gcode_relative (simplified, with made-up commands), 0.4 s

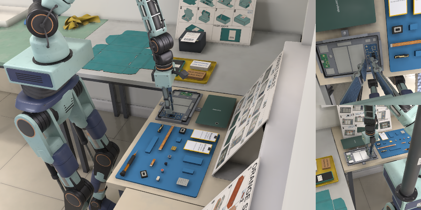R 437 122 815, 5 0 -100, 13 -99 0, 13. Base. Camera 889 -959 1642, -35 75 -57, 93 37 -8

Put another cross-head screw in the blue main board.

G91 G1 X0.0 Y0.0 Z0.0 A0.0 B0.0 C0.0 S10.0
